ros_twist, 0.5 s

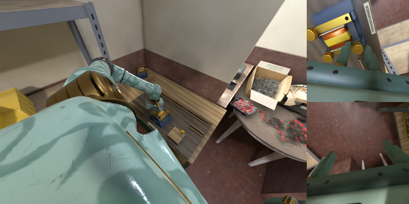R 371 -187 1086, 0 -1 -100, 0 100 -1, 110. L 302 462 926, 0 0 -100, -95 32 0, 33. Base. Head 60 48. Camera 63 68 1547, 34 58 -74, 86 -51 0

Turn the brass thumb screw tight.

right_twist: {linear: {x: 0.000, y: 0.000, z: 0.000}, angular: {x: 0.00, y: 0.00, z: 0.00}}
right_gripper: {position: 0.110}
left_twist: {linear: {x: 0.000, y: 0.000, z: -0.001}, angular: {x: 0.00, y: 0.00, z: 0.89}}
left_gripper: {position: 0.000}
cmd_vel: {linear: {x: 0.000, y: 0.000}, angular: {z: 0.000}}
head: {pan: 0.00, tilt: 0.00}
